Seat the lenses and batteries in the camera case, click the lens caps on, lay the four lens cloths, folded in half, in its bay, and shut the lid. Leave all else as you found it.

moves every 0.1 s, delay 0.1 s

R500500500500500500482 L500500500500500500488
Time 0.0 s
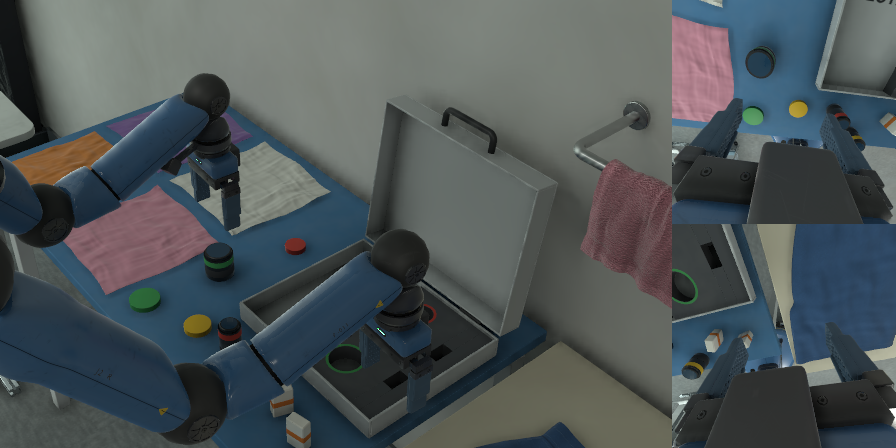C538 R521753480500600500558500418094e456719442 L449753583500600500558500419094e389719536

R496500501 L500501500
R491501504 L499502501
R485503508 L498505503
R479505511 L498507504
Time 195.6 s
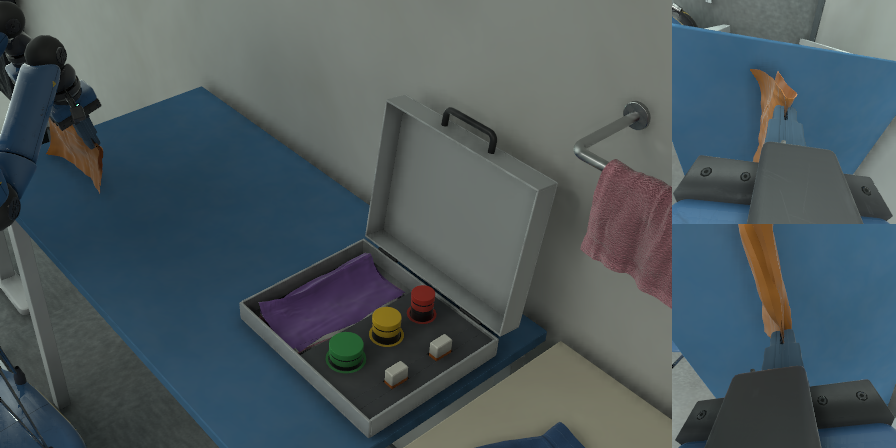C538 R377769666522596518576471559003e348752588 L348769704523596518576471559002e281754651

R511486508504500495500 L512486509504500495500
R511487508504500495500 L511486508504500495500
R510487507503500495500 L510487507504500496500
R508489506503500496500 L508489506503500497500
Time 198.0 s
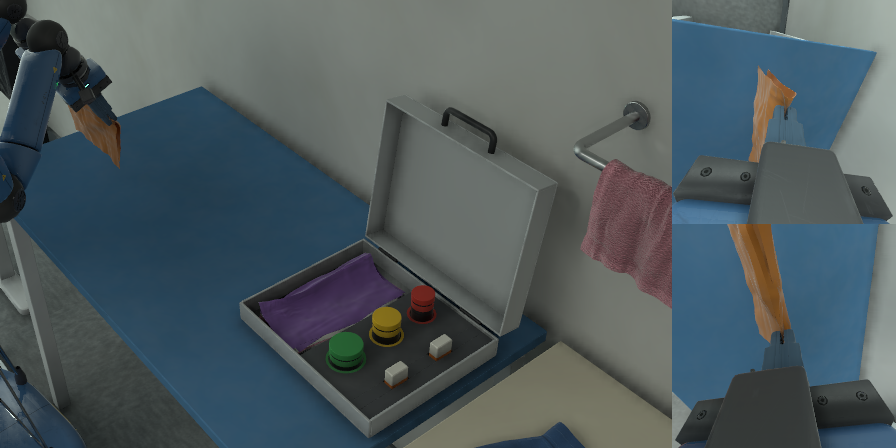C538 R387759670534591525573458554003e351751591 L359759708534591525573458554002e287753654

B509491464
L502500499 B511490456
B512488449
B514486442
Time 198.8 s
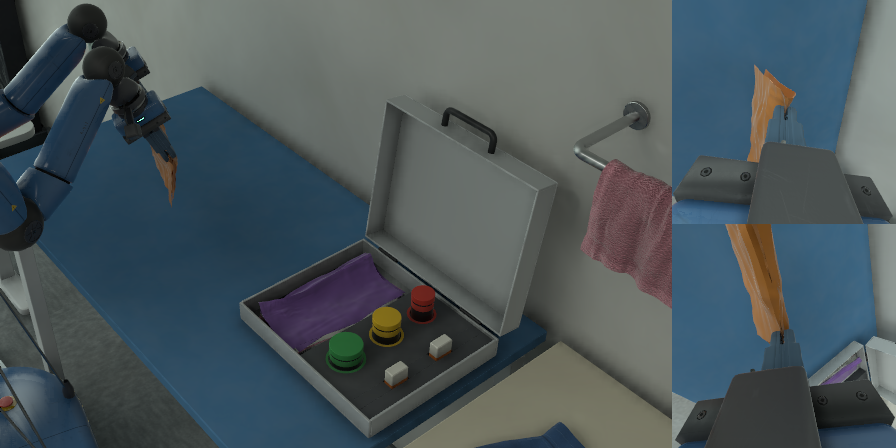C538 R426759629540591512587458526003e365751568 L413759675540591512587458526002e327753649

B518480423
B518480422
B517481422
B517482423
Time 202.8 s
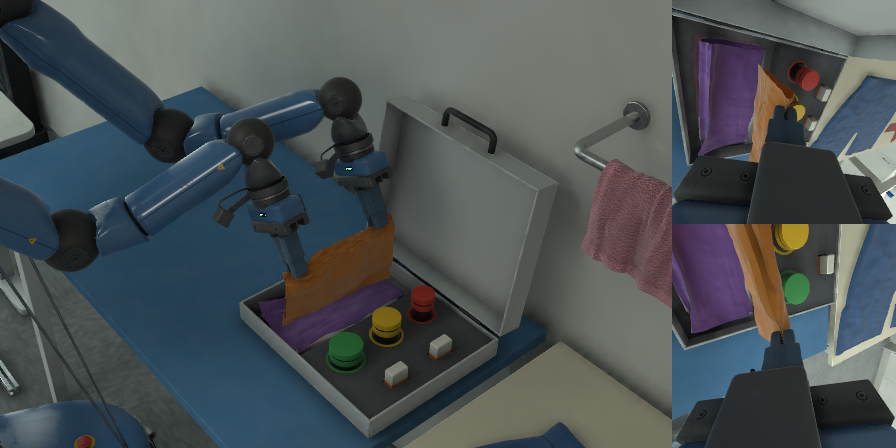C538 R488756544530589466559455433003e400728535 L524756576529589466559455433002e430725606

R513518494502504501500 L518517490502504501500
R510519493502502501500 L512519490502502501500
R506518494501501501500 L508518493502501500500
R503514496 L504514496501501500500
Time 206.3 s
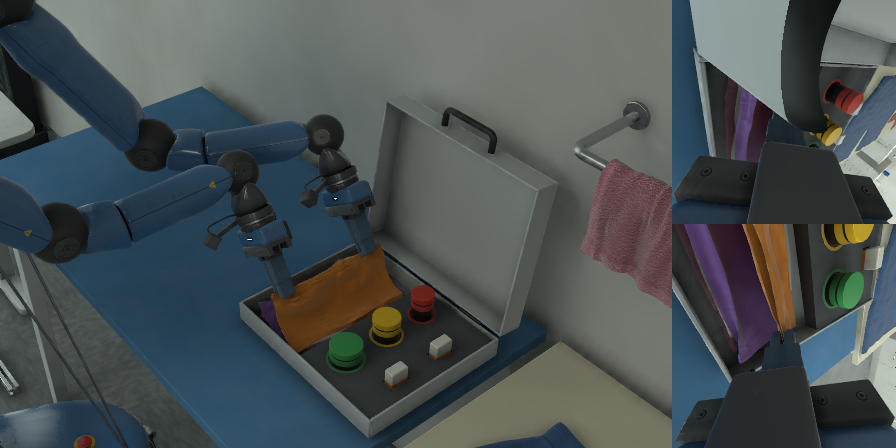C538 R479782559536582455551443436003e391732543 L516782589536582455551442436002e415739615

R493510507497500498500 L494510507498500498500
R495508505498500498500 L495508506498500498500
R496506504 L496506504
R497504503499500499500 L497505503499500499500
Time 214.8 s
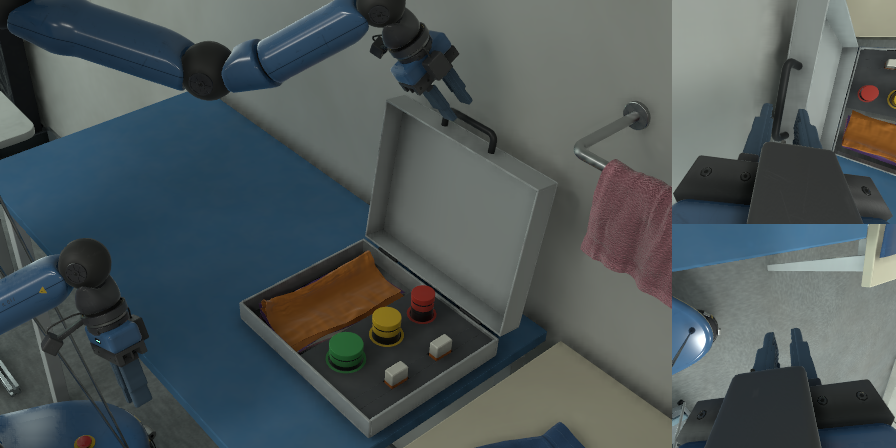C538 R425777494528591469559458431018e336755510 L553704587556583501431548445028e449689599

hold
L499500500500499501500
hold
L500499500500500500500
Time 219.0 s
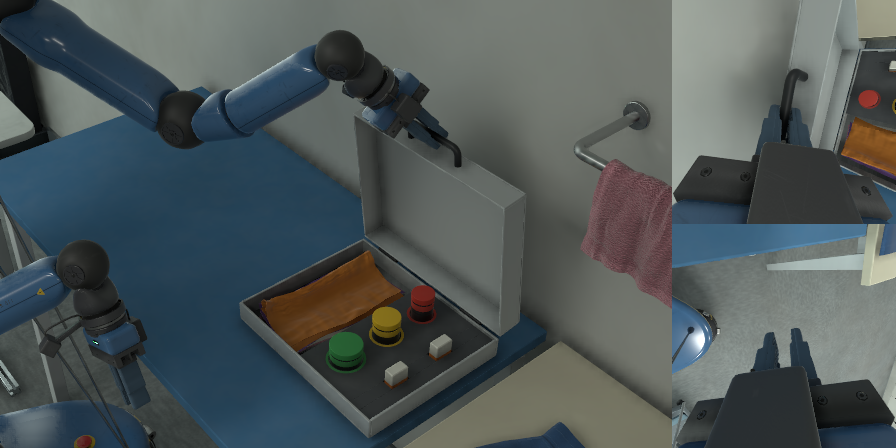C538 R425777494528591469559458431018e335755510 L541710572571570512442567454012e435712588

L479504482502500497500
L479505483502500497500
L479506483502500497500
L480507483501500498500
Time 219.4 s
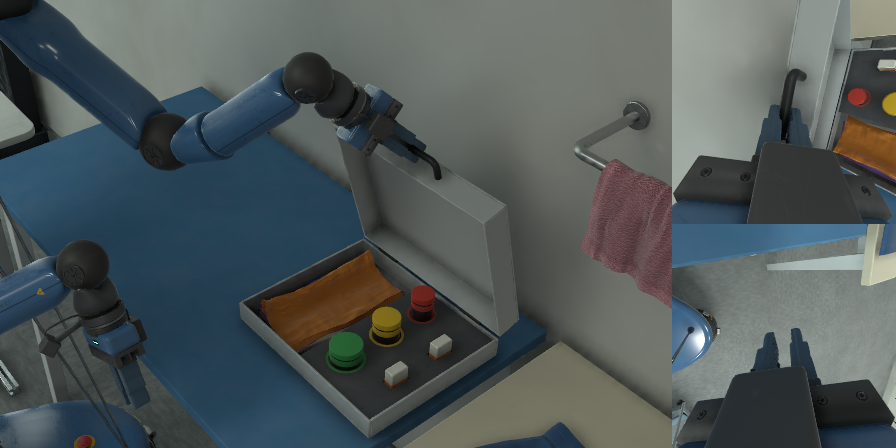C538 R425777494528591469559458431018e335755510 L532711565575564516446573457012e428720583

L480508484500500499500
L480509484500500499500
L481511484
L481511484
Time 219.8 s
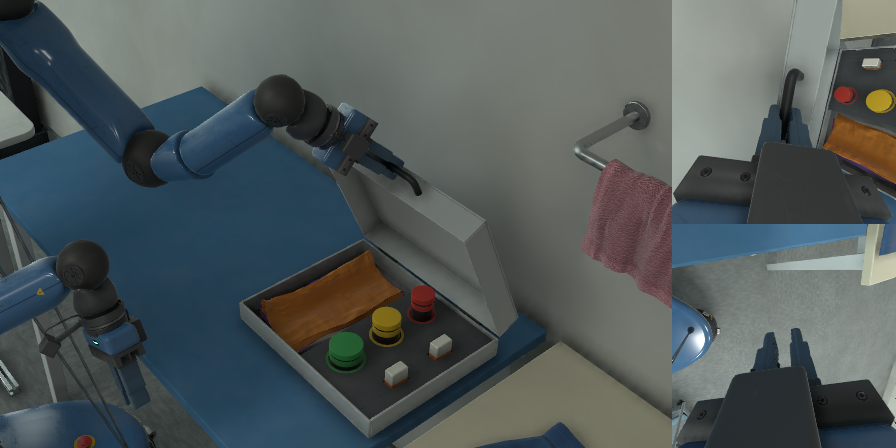C538 R425777494528591469559458431018e335755510 L523715557576562517448575459012e421725580

L481512485
L482513485
L483514485
L483514486499500501500
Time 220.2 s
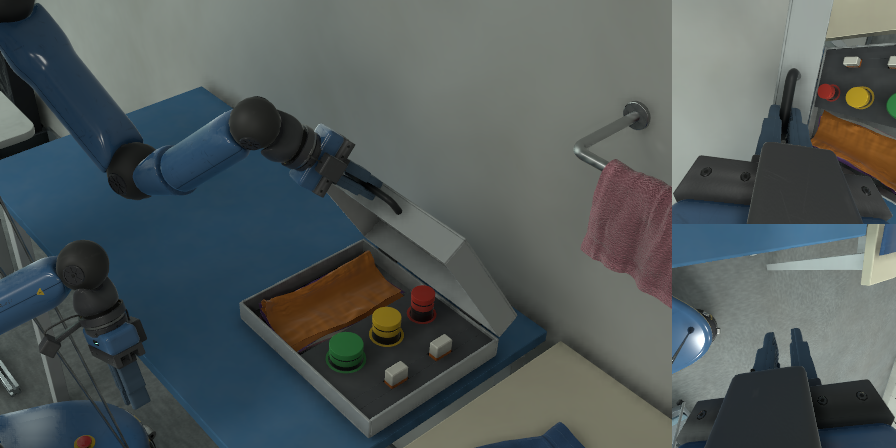C538 R425777494528591469559458431018e335755510 L514720551576562517448575459012e415730578

L486513488
L488511490
L491509492
L494506495
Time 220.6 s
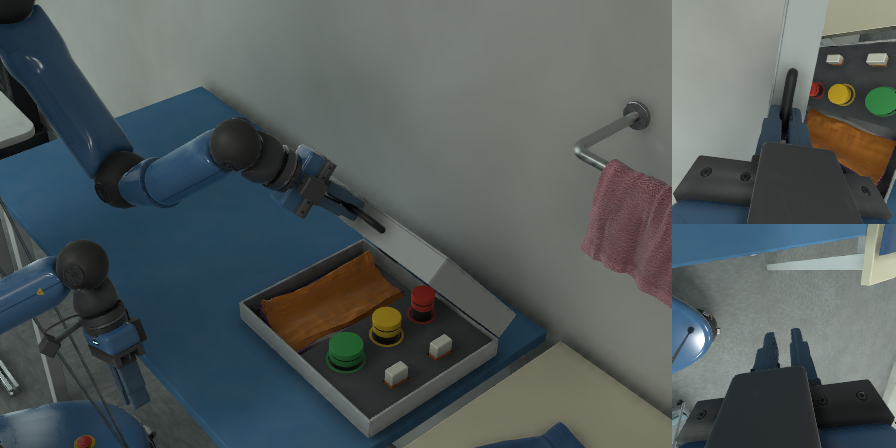C538 R425777494528591469559458431018e335755510 L508726546576563517448574458012e410732577

L497503497
L499501499
hold
hold
L498502498
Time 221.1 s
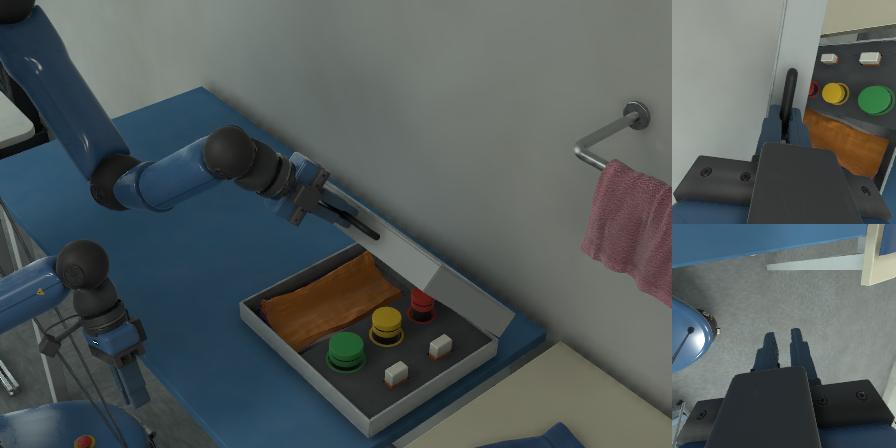C538 R425777494528591469559458431018e335755510 L507727545576563517448574458012e410733577

L496504496499500501500
L493507494
L491509493
L490512491
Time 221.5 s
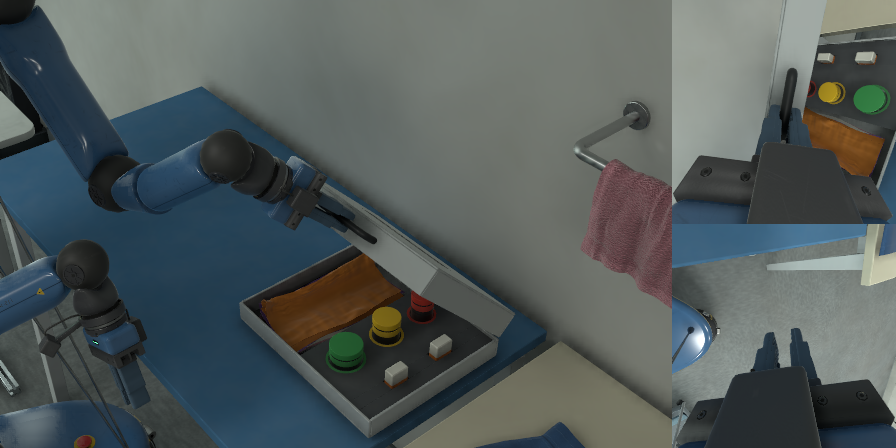C538 R425777494528591469559458431018e335755510 L505729543576563516447574458012e408734577

L488514490499500501500
L488516490
L488516490499500501500
L488517490
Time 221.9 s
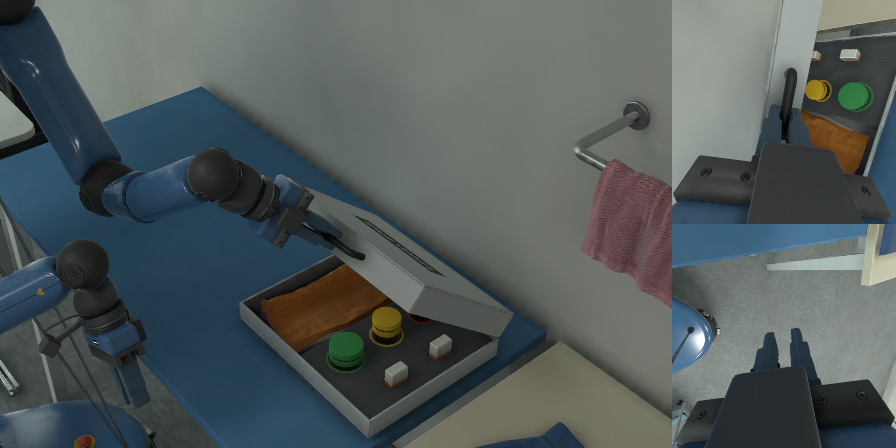C538 R425777494528591469559458431018e335755510 L499736539575564516447573457012e403737577

L489516491499500501500
L490517491499500502500
L490518491499500502500
L490518492498500502500
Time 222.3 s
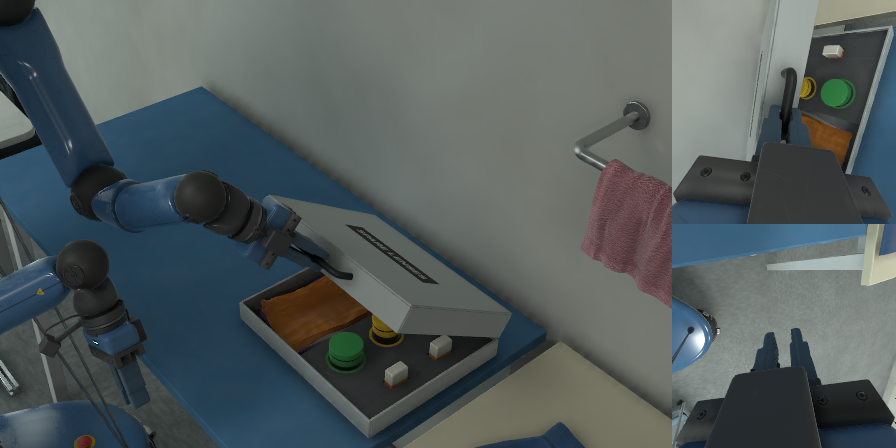C538 R425777494528591469559458431018e335755510 L494744535574565516446572456012e399739577

L490518492498500503500
L491519492497500504500
L491519492497501504500
L492519493497501504500
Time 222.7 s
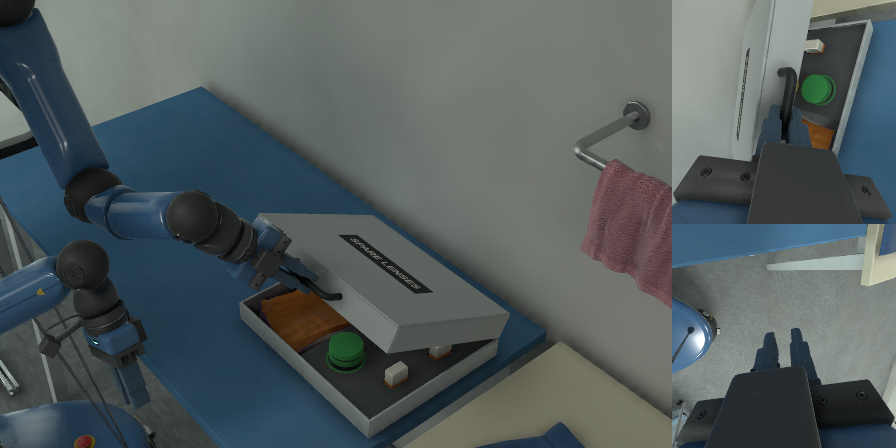C538 R425777494528591469559458431018e335755510 L490752531572568513443568454012e397740578

L492520493496500505500
L492520494496500506500
L493520494496500506500
L493520494497500505500
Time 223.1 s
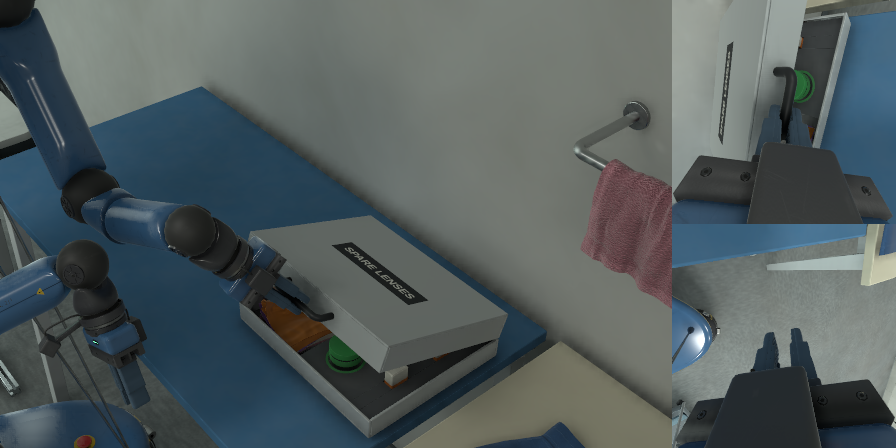C538 R425777494528591469559458431018e335755510 L487761528567574509439562450012e396742579

L494520495497501505500
L494521495496501505500
L495521496497501505500
L495522496497500505500
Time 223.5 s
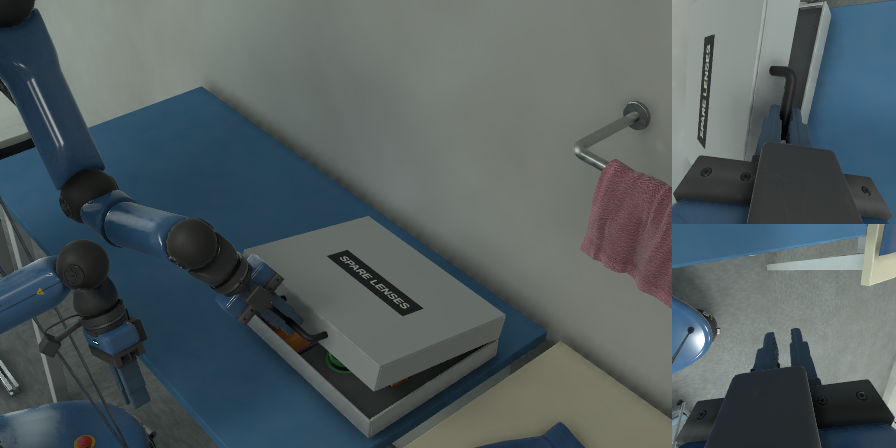C538 R425777494528591469559458431018e335755510 L484771526562578505435555447012e394743581

L496522496497500505500
L497521497498501504500
L497520498498501503500
L498518498499501503500
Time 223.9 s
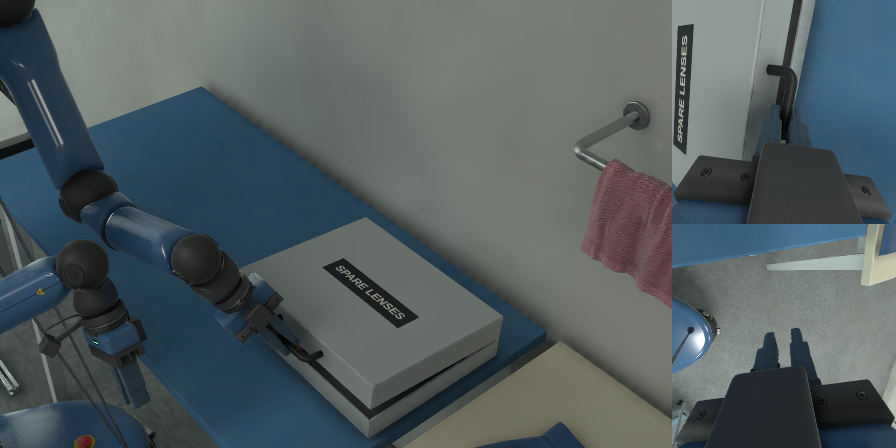C538 R425777494528591469559458431018e335755510 L482781525558581501433549445012e394743582

L498515499
L499511499
L499508499
L499507499
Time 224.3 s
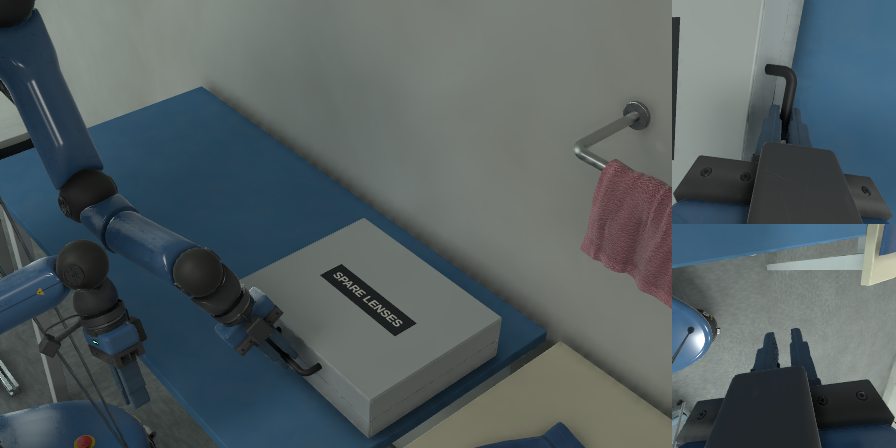C538 R425777494528591469559458431018e335755510 L482786524557582501432548444012e394743582

hold
hold
L499506499500501501516
L499504499
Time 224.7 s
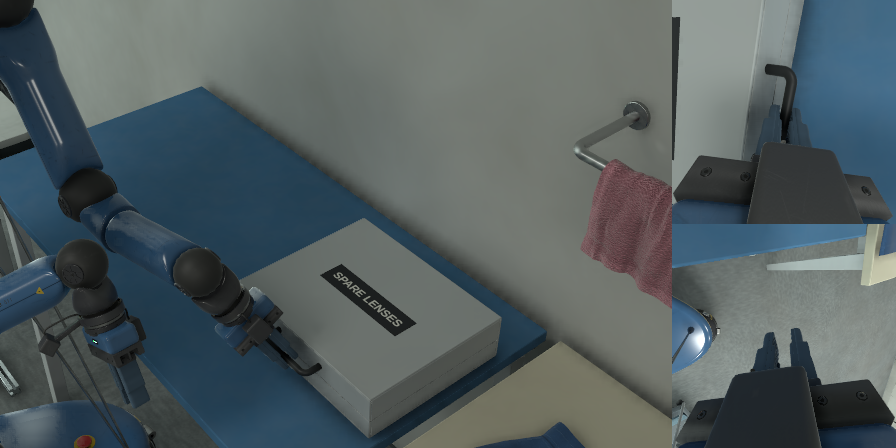C538 R425777494528591468559458431018e335755510 L482786524557582501432548444012e394743582

L499502499
L499501499
hold
L500499501500500501500
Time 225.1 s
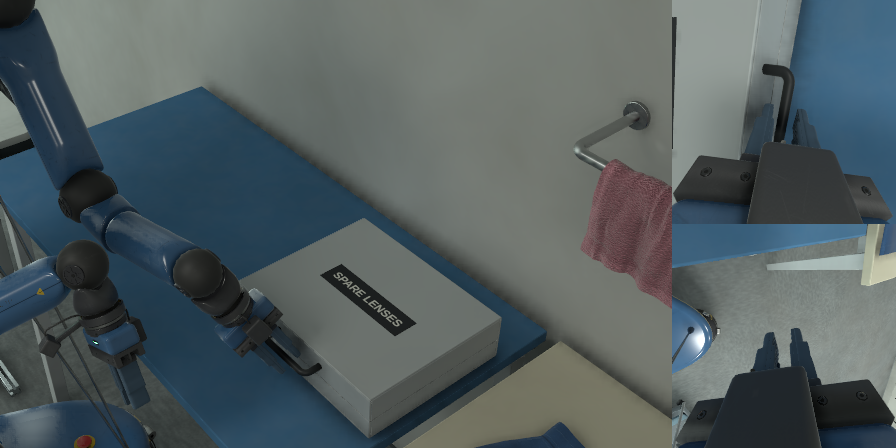C538 R425777494528591469559458431018e335755510 L482786524557582500431547445028e394744582

L500499501
hold
hold
hold
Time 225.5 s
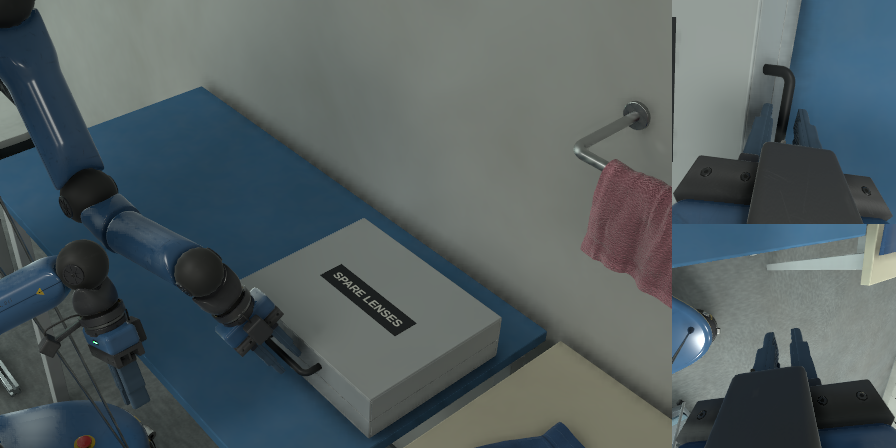C538 R425777494528591469559458431018e335755510 L482786524556583500431547445028e394743582

L496495500
L492489500
L490486500
L489484500
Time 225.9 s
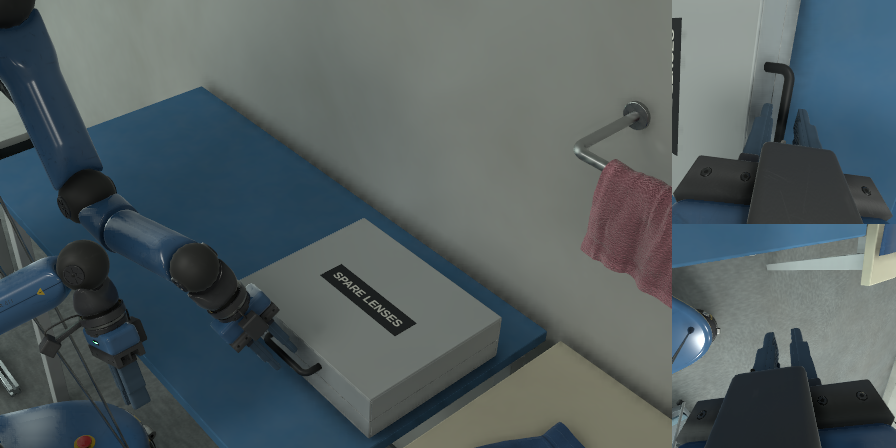C538 R425777494528591469559458431018e335755510 L479782524556583500431547445028e393744583

L487481500
L484477500
L480473502
L477471504
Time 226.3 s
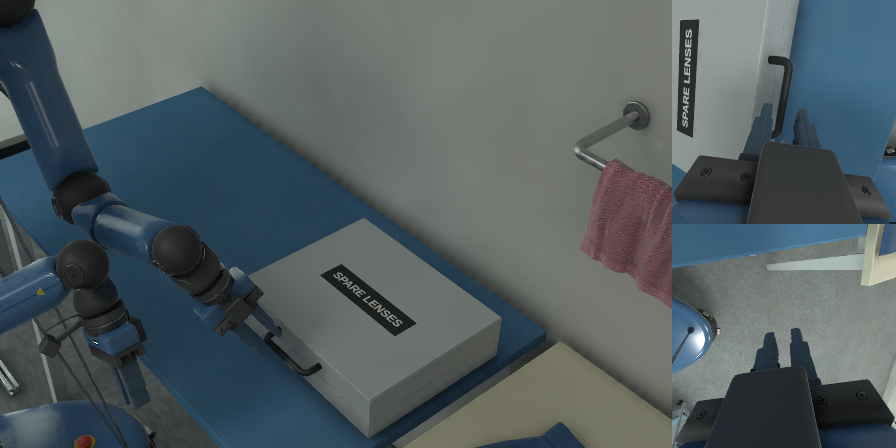C538 R425777494528591469559458431018e335755510 L472772525556583500431547445028e389746583

L485481503
hold
L500500500
hold
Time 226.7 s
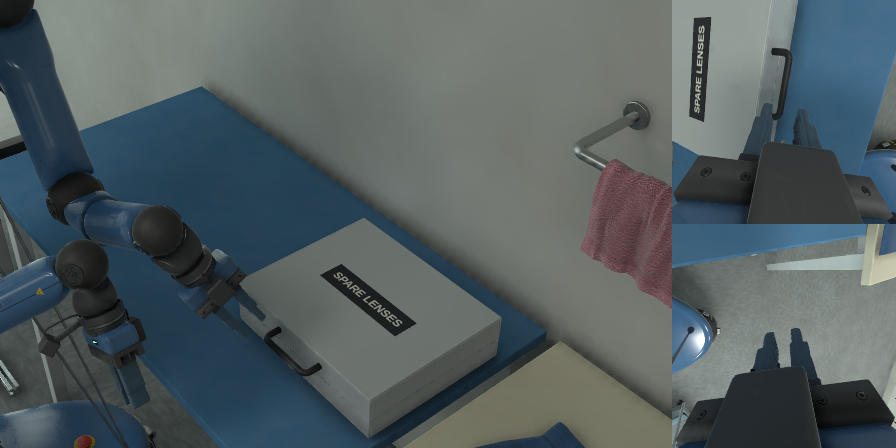C538 R425777494528591469559458431018e335755510 L468767526556583500431547445028e388746584

R500500500500500500540 L500499500500500500540
R500500500500500500540 L496495502500500500540
R500500500500500500540 L491490504500500500540
R500499500500500500540 L489487504500500500540
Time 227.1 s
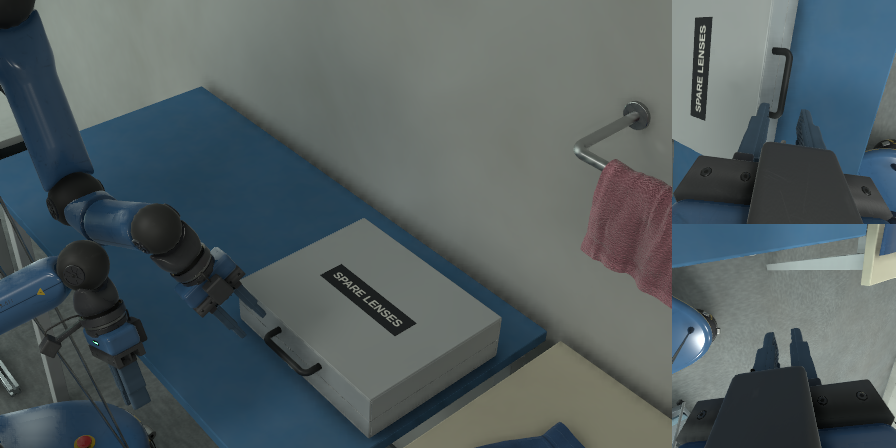C538 R425778494528591469559458431026e336755510 L466765526556583500431547445049e387747584

R500499501500500500540 L490488504500500500540
R500500500500500500540 L492490503501500500531
R500500500500500500539 L493491503
L496494501
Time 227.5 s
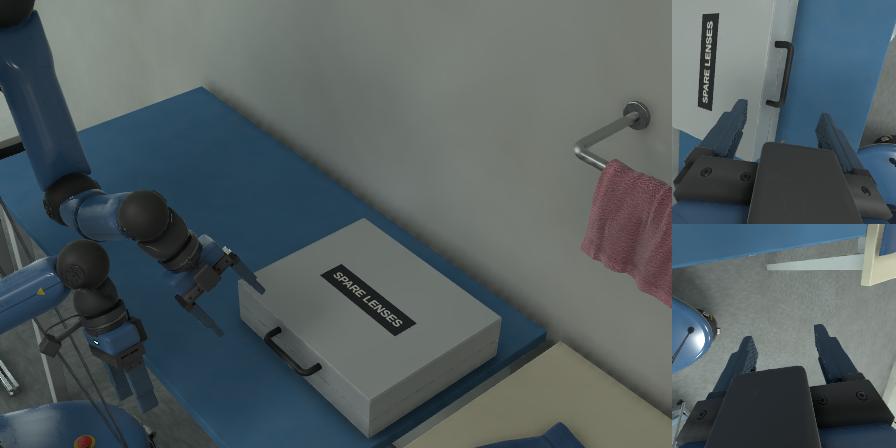C538 R425777494528591469559458431084e336755510 L462760528556583501431547445094e386747584

hold
hold
hold
hold
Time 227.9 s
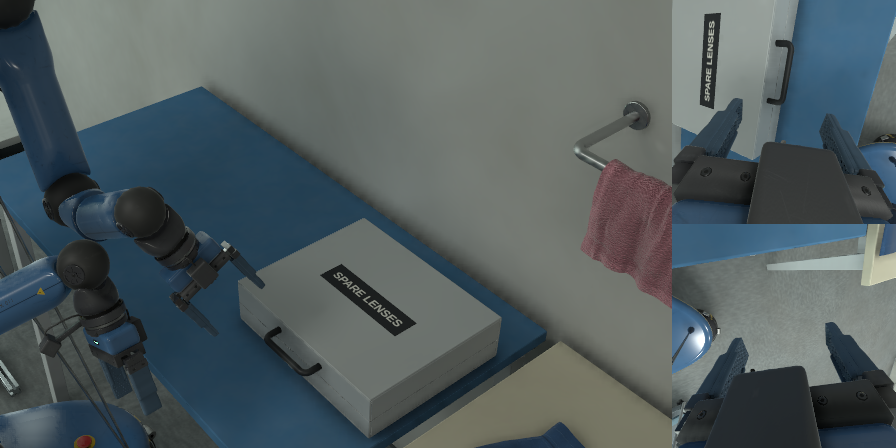C538 R425777494528591469559458431094e336755510 L462760528556583501431547445094e386747584

hold
hold
hold
hold
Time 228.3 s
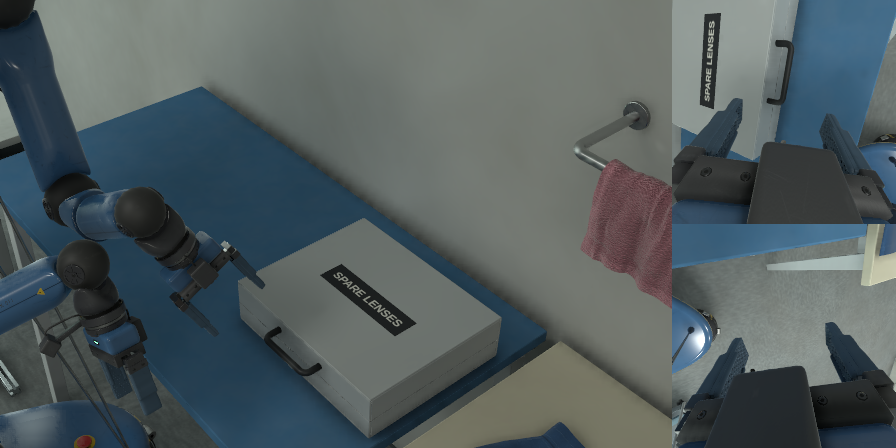C538 R425777494528591469559458431094e336755510 L462760528556583501431547445094e386747584

hold
hold
hold
hold
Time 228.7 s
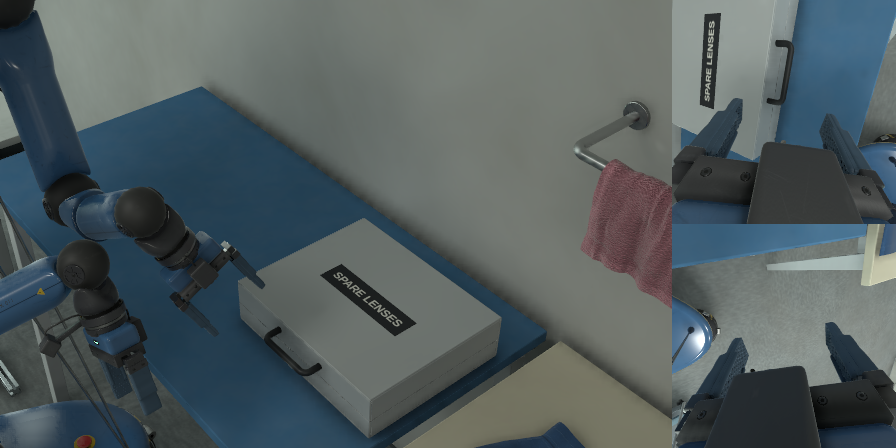C538 R425777494528591469559458431094e336755510 L462760528556583501431547445094e386747584

done
